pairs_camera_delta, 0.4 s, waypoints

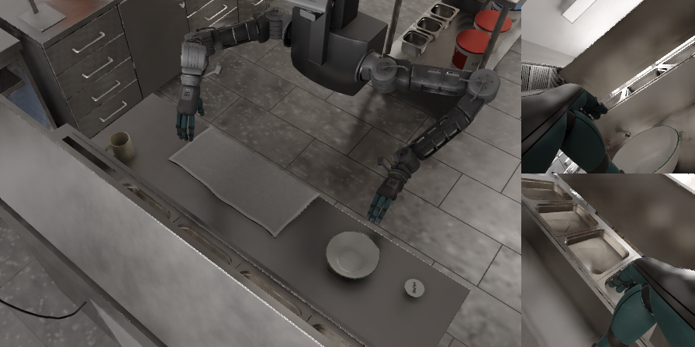R -211 -157 1672, 6 66 75, -27 73 -63, 96, tips 15 -12 123, 21 106 124, 4 106 125, -13 107 122. L 374 137 1695, -35 91 23, 38 -8 92, 96, tips 15 12 123, 21 -106 124, 4 -106 125, -13 -107 122. Camera 2436, -2 -61 -79

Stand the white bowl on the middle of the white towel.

R: position x=+0 y=+0 z=+0 | L: position x=-1 y=+3 z=+35 rotation rx=+0.6 ry=+2.5 rz=+1.7 middle middle_x=+0 middle_y=+0 middle_z=+0
